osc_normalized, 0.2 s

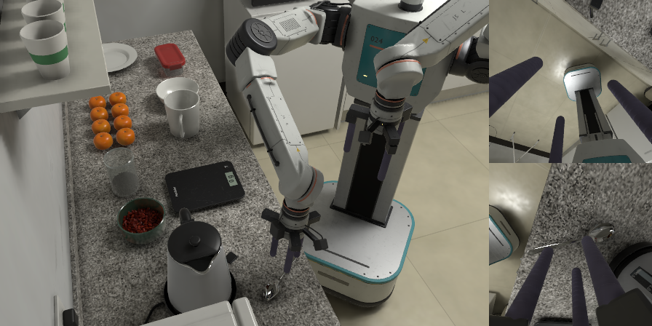R 732 -66 58, 17 -1 -99, 87 47 15, 54. L 523 57 291, 0 0 -100, 0 -100 0, 116. Camera 1377 140 1027, -65 -33 -69, -45 89 0

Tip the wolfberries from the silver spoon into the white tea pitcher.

[-0.001, 0.001, 0.246, 0.000, 0.000, 0.000, -0.07, 0.000, 0.000, 0.000, 0.000, 0.000, 0.000, -1.00]
